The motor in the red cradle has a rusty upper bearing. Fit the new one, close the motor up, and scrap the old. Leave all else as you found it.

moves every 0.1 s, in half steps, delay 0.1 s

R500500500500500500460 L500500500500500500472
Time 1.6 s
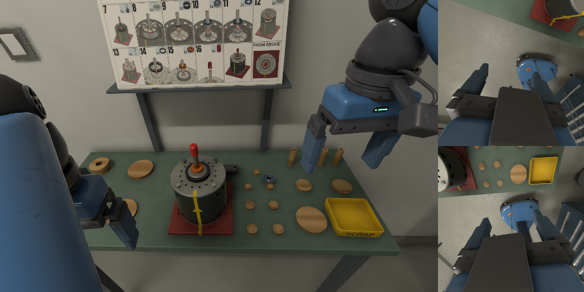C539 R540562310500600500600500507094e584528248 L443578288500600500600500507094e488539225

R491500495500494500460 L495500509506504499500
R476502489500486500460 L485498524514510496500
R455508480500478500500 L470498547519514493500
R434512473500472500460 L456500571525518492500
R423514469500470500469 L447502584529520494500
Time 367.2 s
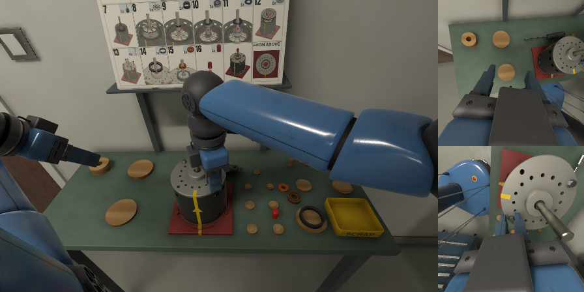C539 R486596330500600500457500590018e546529279 L414574335520582554594500466066e463541253

R500500500500386500500
R500500498500386500500
R500498500500396500482
R502500500500436500500
R502500500500478500500
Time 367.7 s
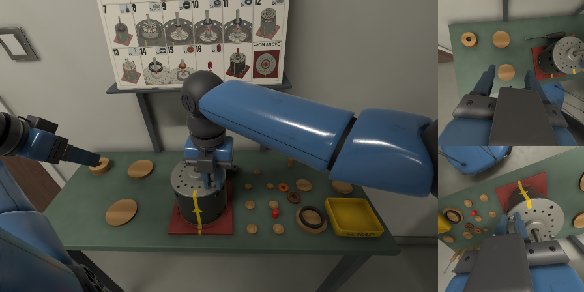C539 R486595330500600500400500506018e546529278 L414574335520582554594500466066e463541253

hold
hold
hold
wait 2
R502500500500548500500
R502500500500596500500
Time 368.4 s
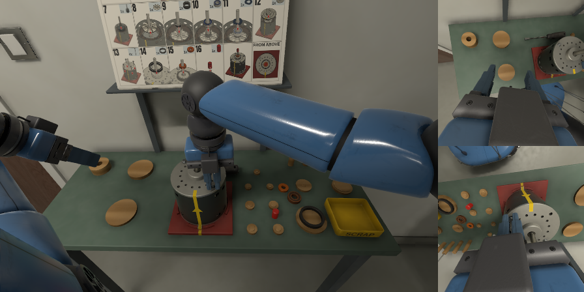C539 R486596330500600500400500497009e547529278 L414574335520582554594500466066e463541253

R502500500500612500500
R502500500500614500500
R502500500500614500500
R502500500500614500500
R502500500500614500500
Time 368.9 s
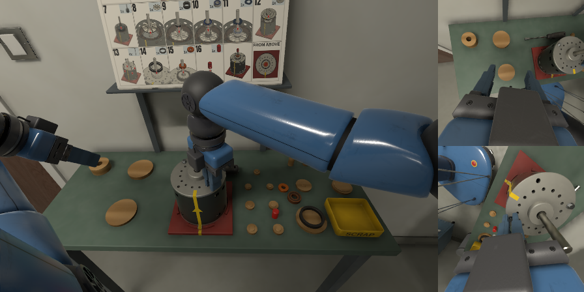C539 R486596330500600500445500583009e547529278 L414574335520582554594500466066e463541253

R502500500500612500500
R502500500500612500500
R502500500500614500500
R502500500500614500500
R502500498500614500500
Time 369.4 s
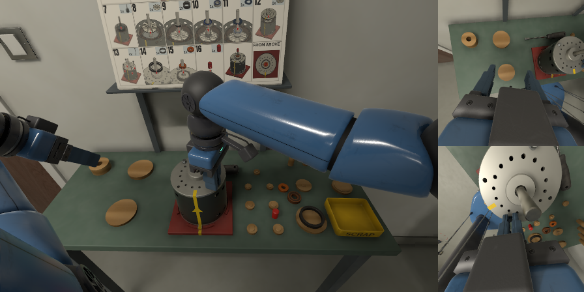C539 R486596330500600500548500588009e547529278 L414574335520582554594500466066e463541253

R502500498500612500500
R502500498500612500500
R502500498500614500500
R502500498500614500500
R502500498500614500500
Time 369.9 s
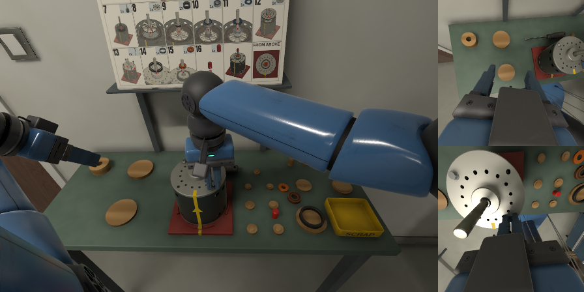C539 R486596330500600500600500497009e547529278 L414574335520582554594500466066e463541253

R502500498500614500500
R502500498500612500500
R502500498500612500500
R500500498500614500500
R500500498500614500500
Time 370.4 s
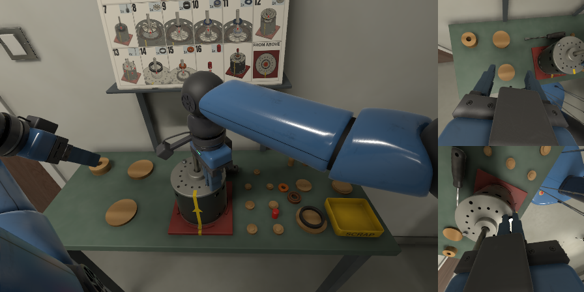C539 R486596330500600500544500410009e546529279 L414574335520582554594500466066e463541253

R500500498500614500500
R500500500500604500515
R500500500500564500509
R500500500502522500500
hold
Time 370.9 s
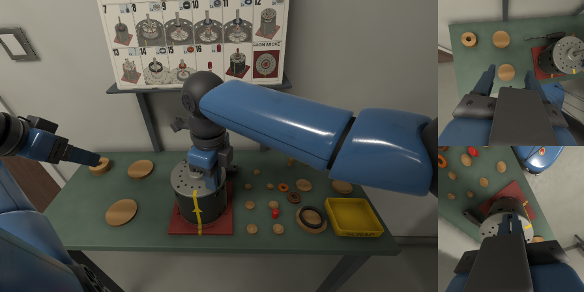C539 R486596330500600500454500411009e546529279 L414574335520582554594500466066e463541253

R500500500500500500500
hold
R500498500500492500500
R500498500500452500500
R500498498500408500500
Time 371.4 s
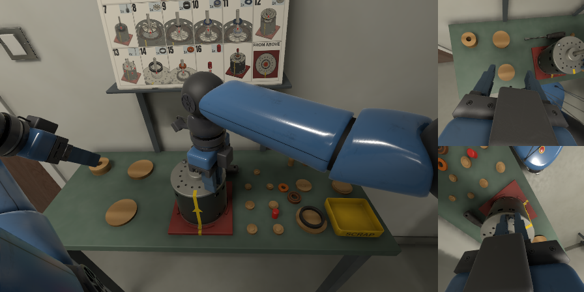C539 R486596330500600500453500411018e546529278 L414574335520582554594500466066e463541253

R502500500500390500500
R502500500500388500500
R500500500500386500500
R500500500500386500500
R500500500500388500500
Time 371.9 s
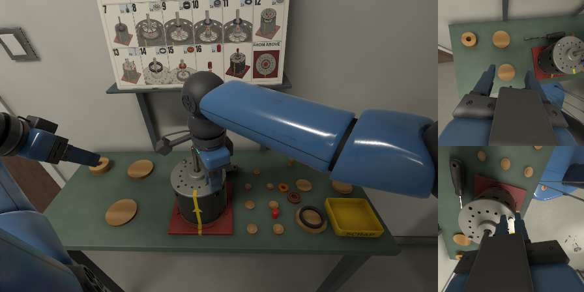C539 R486596330500600500551500414018e547529278 L414574335520582554594500466066e463541253

R500500500500388500500
R500500498500386498500
R500498498500386498500
R500498500500388500500
R500500500498388500500
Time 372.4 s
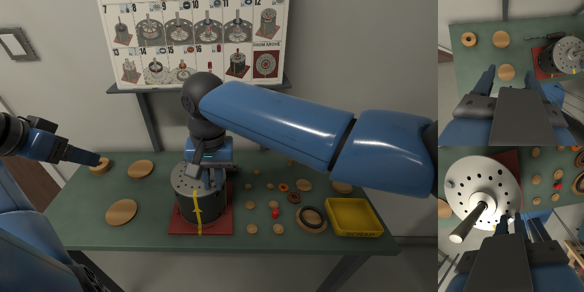C539 R486596330500600500600500505018e546529278 L414574335520582554594500466066e463541253

R502500500500386500500
R500498500500386500500
R500500500500386500500
R500500500500388500500
R502500500500388500500
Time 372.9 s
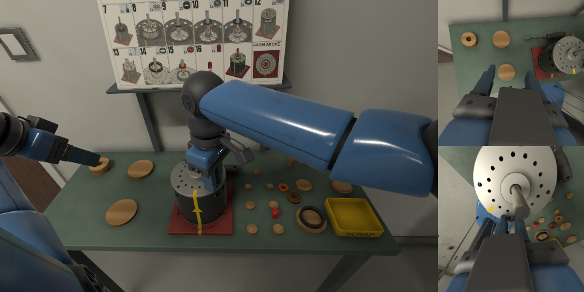C539 R486596330500600500551500586018e547529278 L414574335520582554594500466066e463541253

R500498500500386500500
R500500500500386500500
R500500500500388500500
R500500500500388500500
R500498500502386500500
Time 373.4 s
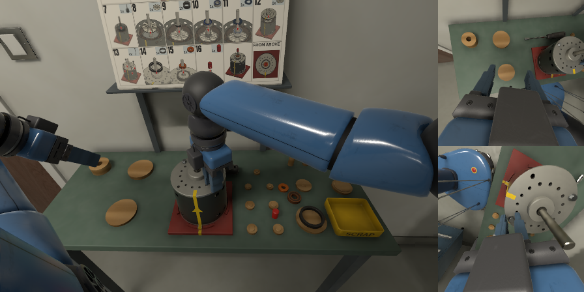C539 R486596330500600500448500585018e547529279 L414574335520582554594500466066e463541253

R500498500502386500500
R500500498500396500482
R500500498500436500500
R500500500500478500500
hold
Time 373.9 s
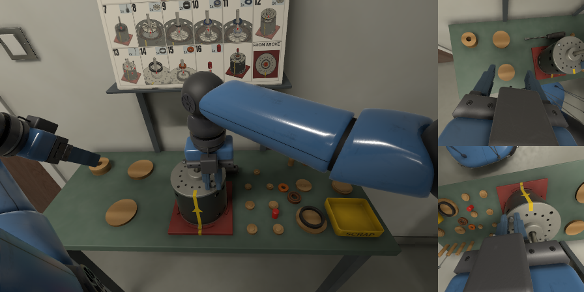C539 R486596330500600500400500501015e547529278 L414574335520582554594500466066e463541253

hold
hold
R502500500500548500500
R502500500500596500500
R502500500500612500500
R502500500500614500500
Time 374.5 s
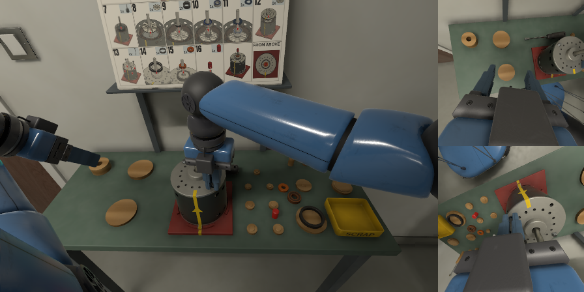C539 R486596330500600500402500522009e547529278 L414574335520582554594500466066e463541253

R502500500500614500500
R502500500500614500500
R502500500500612500500
R502500500500612500500
R502500500500614500500
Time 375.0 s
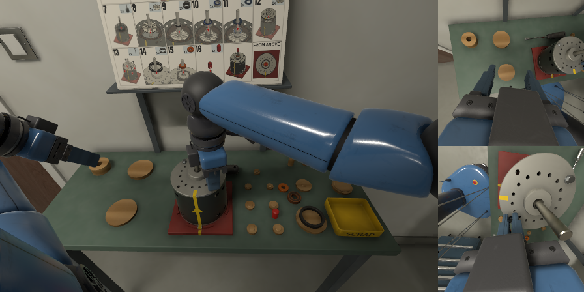C539 R485596330500600500485500599009e547529278 L414574335520582554594500466066e463541253

R502500500500614500500
R502500498500612500500
R502500498500614500500
R502500498500614500500
R502500498500612500500
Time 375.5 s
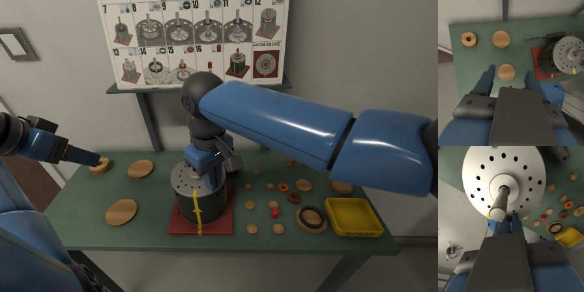C539 R486596330500600500581500559009e547529278 L414574335520582554594500466066e463541253

R502500498500612500500
R502500498500614500500
R502500498500614500500
R502500498500612500500
R502500498500612500500
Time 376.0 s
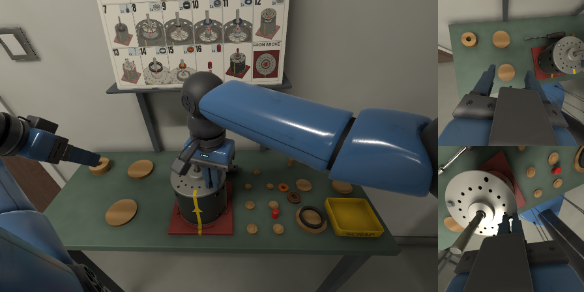C539 R486596330500600500589500455009e546529279 L414574335520582554594500466066e463541253

R500500498500614502500
R500500498500614502500
R500500498500614500500
R500500498500612500500
R500500498500604500514
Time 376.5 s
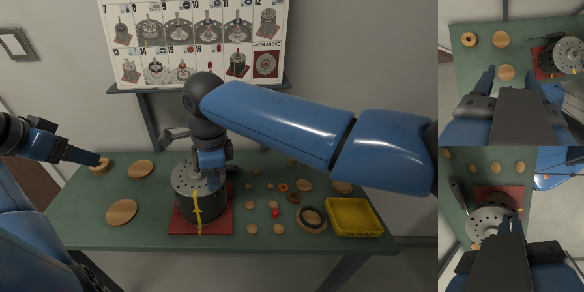C539 R486596330500600500512500401009e547529278 L414574335520582554594500466066e463541253

R500500500500566500509
R500500500500522500500
hold
R500498500500500500500
hold
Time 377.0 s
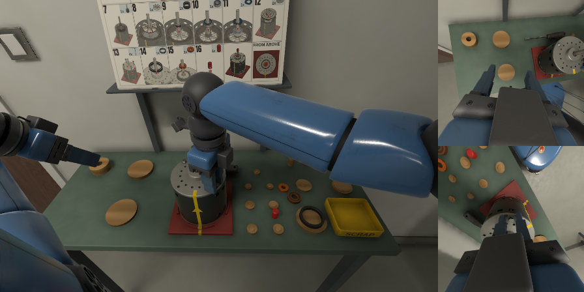C539 R486596330500600500453500412018e547529278 L414574335520582554594500466066e463541253

R500498500500492500500
R500500500500452500500
R500500500500408500500
R500500500500390500500
R500498500500386500500
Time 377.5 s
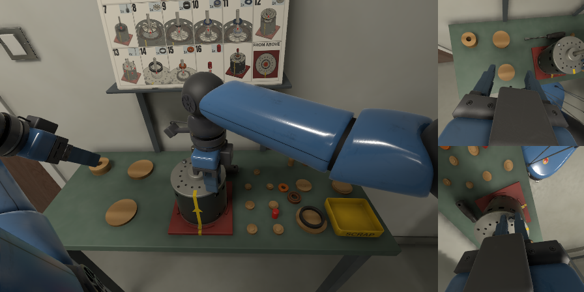C539 R486596330500600500487500401018e546529278 L414574335520582554594500466066e463541253

R500498500500386500500
R500500500500386500500
R502500500500388500500
R502500498500388500500
R500500498500386500500
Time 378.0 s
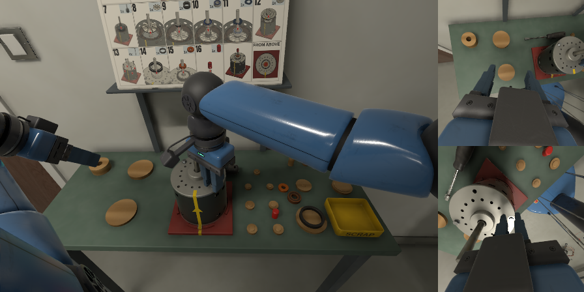C539 R486596330500600500576500435018e547529278 L414574335520582554594500466066e463541253

R500500500500386500500
R500500500500386500500
R500500500500388498500
R500500500500388498500
R500498500500386500500
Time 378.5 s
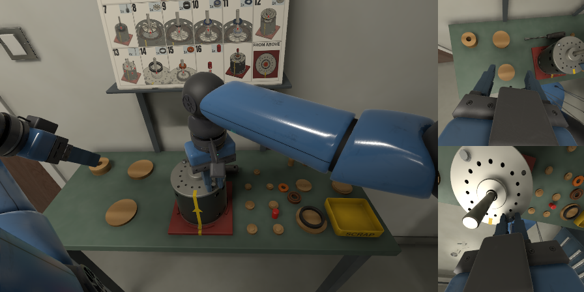C539 R486596330500600500588500547018e547529278 L414574335520582554594500466066e463541253

R500498500500386500500
R500500500500388500500
R500500500500386500500
R502498500500386500500
R500498500500388500500
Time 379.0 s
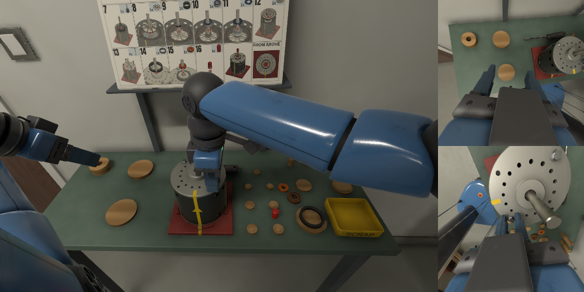C539 R486596330500600500499500600018e547529278 L414574335520582554594500466066e463541253

R500500500500388500500
R500500500500386500500
R500500498500386500500
R500500498500388500500
R500500500500396500482
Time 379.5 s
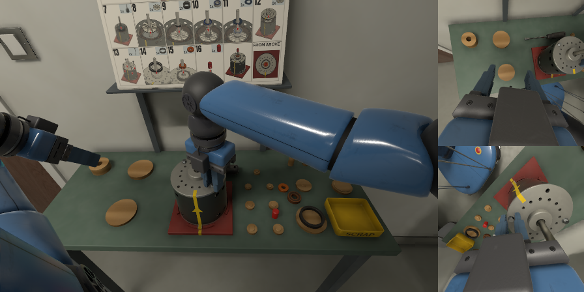C539 R486596330500600500416500555018e547529279 L414574335520582554594500466066e463541253

R500498500500434500500
hold
hold
R502500500500500500500
hold
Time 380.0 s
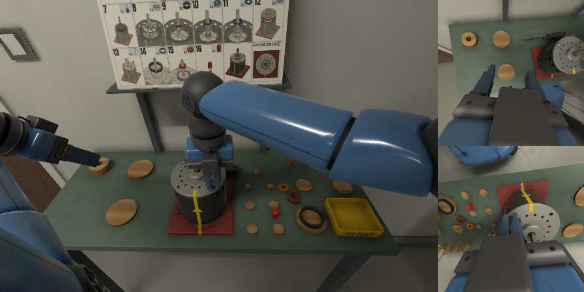C539 R486596330500600500400500496009e546529279 L414574335520582554594500466066e463541253

hold
hold
R500500500500548500500
R500500500500598500500
R502500500500612500500
R502500500500612500500
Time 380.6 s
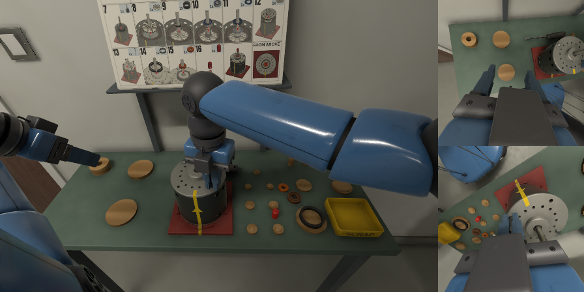C539 R486596330500600500410500543009e546529279 L414574335520582554594500466066e463541253

R502500500500614500500
R502500500500614500500
R502500500500614500500
R502500500500612498500
R502500500500612498500
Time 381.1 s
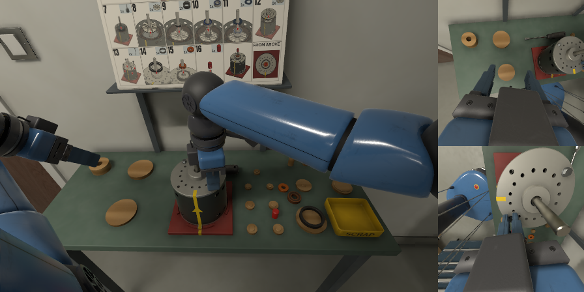C539 R485596330499600500485500599009e547529278 L414574335520582554594500466066e463541253

R502500500500612500500
R502500500500614500500
R502500498500614500500
R502500498500612500500
R502500498500612500500
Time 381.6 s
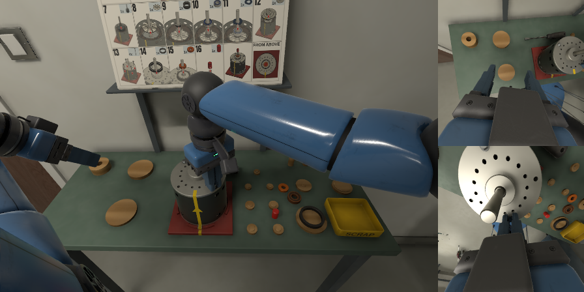C539 R486596330500600500581500559009e547529278 L414574335520582554594500466066e463541253

R502500498500614500500
R502500498500614500500
R502500498500614500500
R502500498500612500500
R502500498500612500500
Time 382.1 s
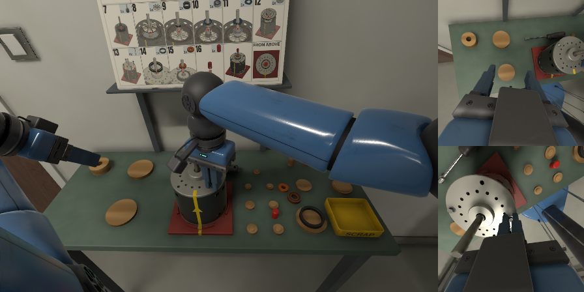C539 R486596330500600500584500446009e547529278 L414574335520582554594500466066e463541253

R500500498500612500500
R500500498500614500500
R500500498500614500500
R500500498500614500500
R500500500500606500514
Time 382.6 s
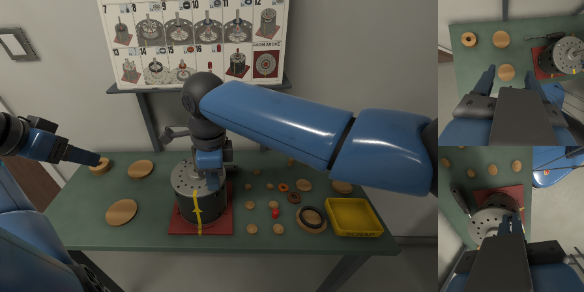C539 R486596330500600500502500400009e546529279 L414574335520582554594500466066e463541253

R500500500500564500509
R500500500500522500500
hold
hold
hold
R500498500500492500500
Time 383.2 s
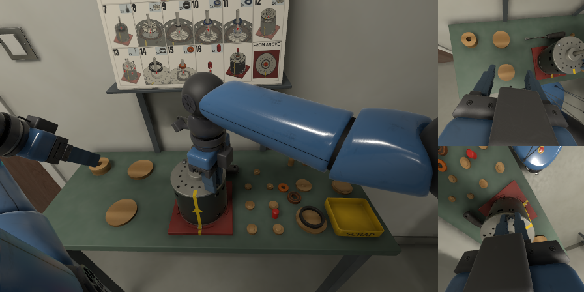C539 R486596330500600500453500412018e546529279 L414574335520582554594500466066e463541253

R500500500500452500500
R500500500500408500500
R500500500500390500500
R500498500500388502500
R500498498500386500500
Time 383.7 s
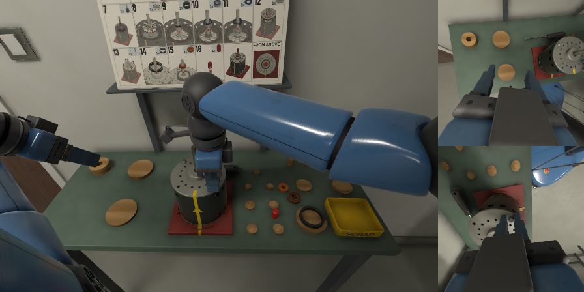C539 R486596330500600500509500400018e546529279 L414574335520582554594500466066e463541253

R502500498500386500500
R500500500500386500500
R500500500500388500500
R500500500500388500500
R502500500500388500500
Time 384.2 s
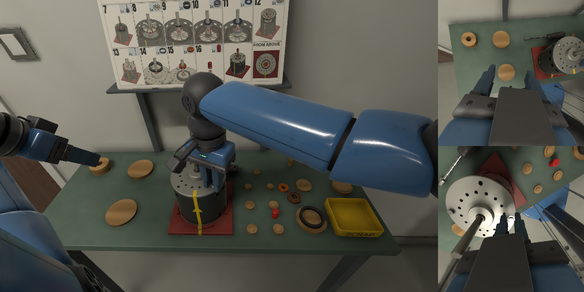C539 R486596330500600500593500462018e546529278 L414574335520582554594500466066e463541253

R502500500500386500500
R500500500500386500500
R500500500500386500500
R500498500500388500500
R500498500500388500500
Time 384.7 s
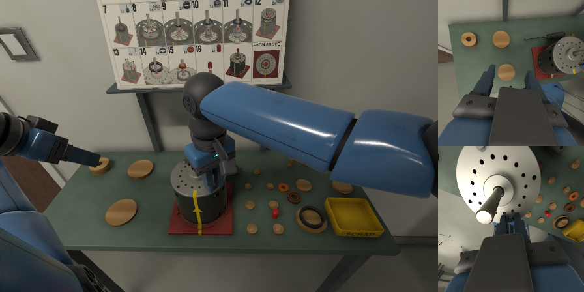C539 R486596330500600500583500556018e547529278 L414574335520582554594500466066e463541253

R500500500500386498500
R500500500500386498500
R500498498500388500500
R500498500500388502500
R500500500500386500500
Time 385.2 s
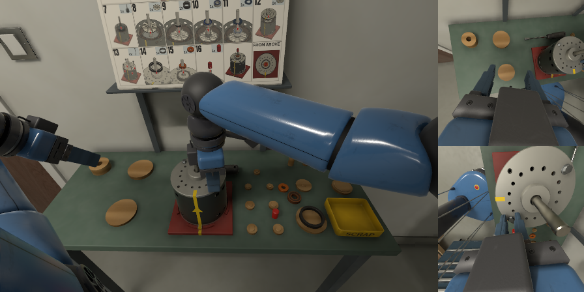C539 R486596330500600500478500598018e546529279 L414574335520582554594500466066e463541253

R502500500500386500500
R500500500500386500500
R500500500500386500500
R500498498500394500482
R500498500500436500500
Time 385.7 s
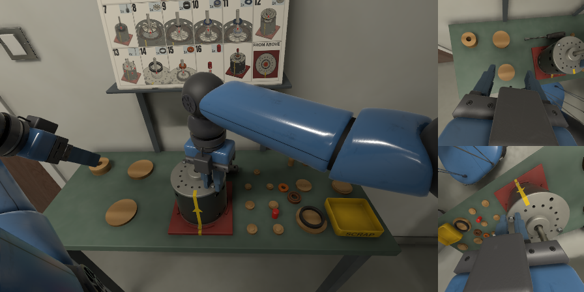C539 R486596330500600500403500525018e546529279 L414574335520582554594500466066e463541253

R500500500
hold
R500500500500500500500
hold
hold
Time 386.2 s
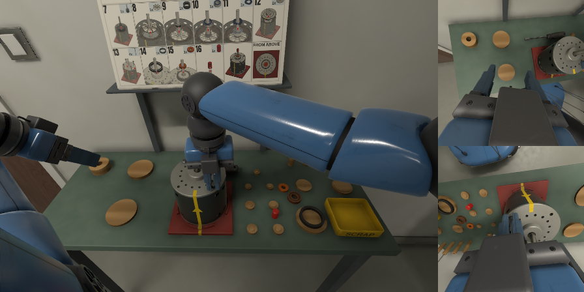C539 R486596330500600500400500497009e546529279 L414574335520582554594500466066e463541253

hold
R502500500500548500500
R502500500500596500500
R502500500500612500500
R502500500500614500500
R502500500500612500500
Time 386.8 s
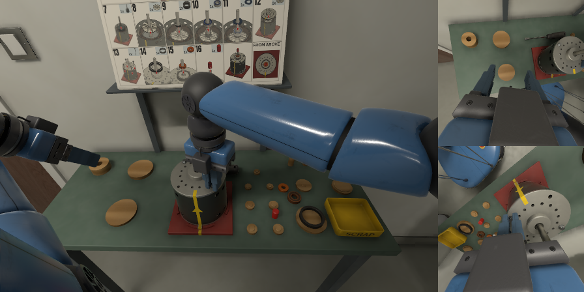C539 R486596330500600500415500552009e546529279 L414574335520582554594500466066e463541253

R502500500500614500500
R502500500500614500500
R502500500500612500500
R502500500500612500500
R502500500500614500500
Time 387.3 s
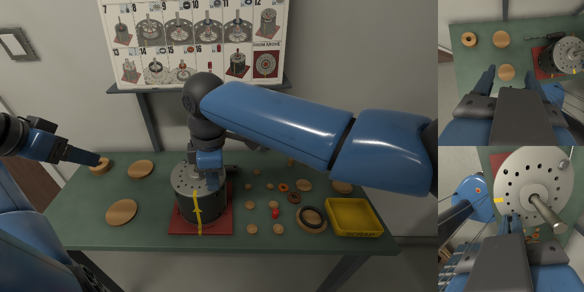C539 R486596330500600500507500600009e547529279 L414574335520582554594500466066e463541253

R502500500500614500500
R502500500500612500500
R502500498500614500500
R502500498500614500500
R502500498500612500500
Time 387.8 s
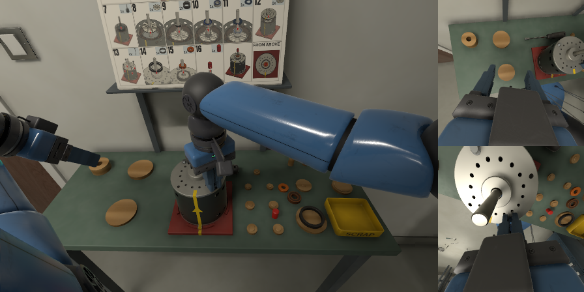C539 R486596330500600500592500540009e547529278 L414574335520582554594500466066e463541253

R502500498500612500500
R502500498500614500500
R502500498500614500500
R502500498500612500500
R502500498500612500500
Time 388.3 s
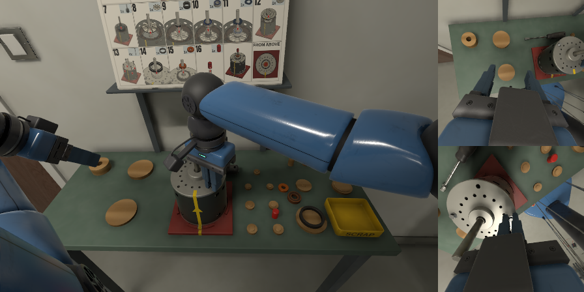C539 R486596330500600500578500437009e547529278 L414574335520582554594500466066e463541253

R500500498500614500500
R500500500500614500500
R500500500500612500500
R500500500500606500514
R500500500500566500509
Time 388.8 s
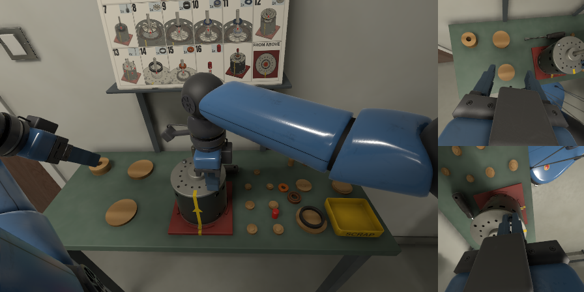C539 R486596330500600500480500402009e546529279 L414574335520582554594500466066e463541253

hold
hold
R500498500500492500500
R500498500500452500500
R500500500500408500500
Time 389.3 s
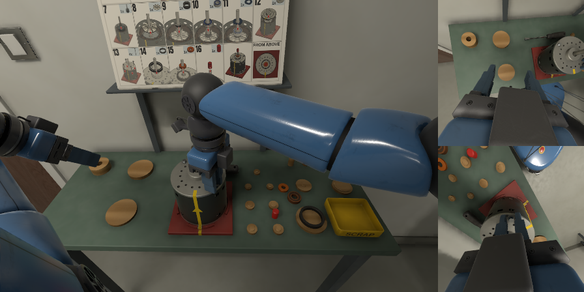C539 R486596330500600500455500411018e546529279 L414574335520582554594500466066e463541253

R500500498500390500500
R500498498500388500500
R502500500500386500500
R502500500500386500500
R500500500498386500500
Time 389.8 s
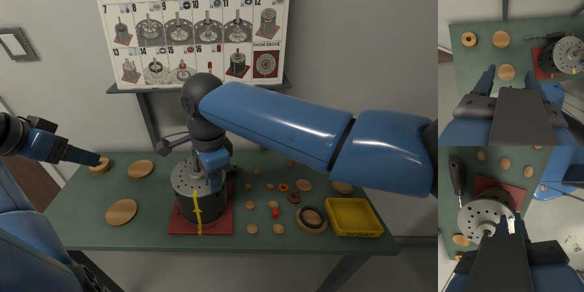C539 R486596330500600500550500414018e546529278 L414574335520582554594500466066e463541253

R500500500498386500500
R500498500500388500500
R500498500500388500500
R500500500500386500500
R500500500500386500500
